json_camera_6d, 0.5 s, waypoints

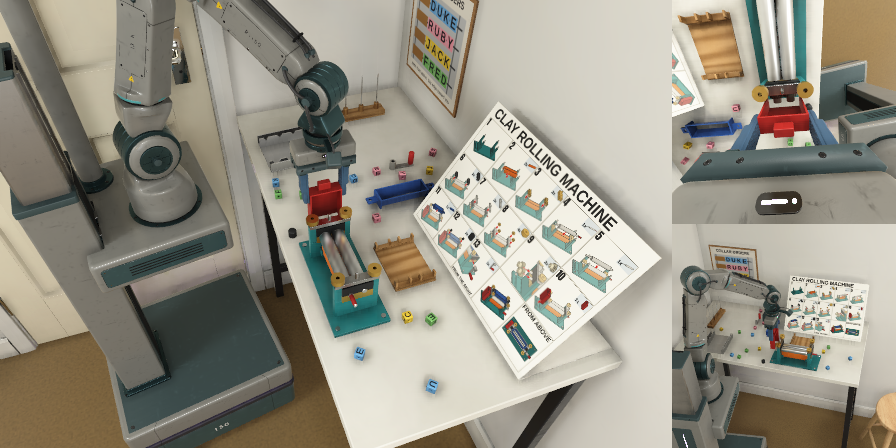R -23 -62 968, 0 70 72, -95 23 -22, 63. Camera 796, 0 -70 -72
{"arm": {"position": [-0.023, -0.062, 0.968], "rotation": [0.317, 0.681, -0.660, -0.948, 0.229, -0.220], "gripper": 0.063}}

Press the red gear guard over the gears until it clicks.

{"arm": {"position": [-0.022, -0.026, 1.000], "rotation": [0.317, 0.680, -0.661, -0.948, 0.230, -0.218], "gripper": 0.053}}
